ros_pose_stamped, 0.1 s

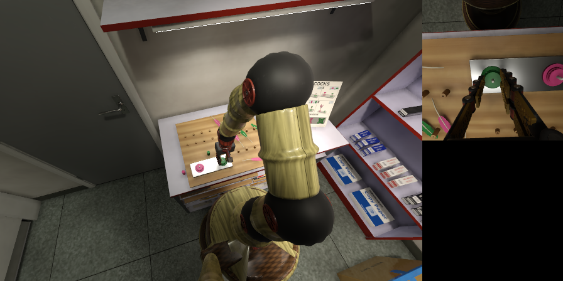R 377 -35 59, 0 0 -100, 7 100 0, 32. Camera 39 167 902, 49 -19 -85, -35 -94 0
pose: {position: {x: 0.3769, y: -0.0352, z: 0.0587}, orientation: {x: -0.036, y: -0.999, z: 0.000, w: 0.001}}
gripper: {position: 0.0318}

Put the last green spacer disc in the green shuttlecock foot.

pose: {position: {x: 0.3767, y: -0.0352, z: 0.0553}, orientation: {x: -0.036, y: -0.999, z: 0.000, w: 0.000}}
gripper: {position: 0.0241}
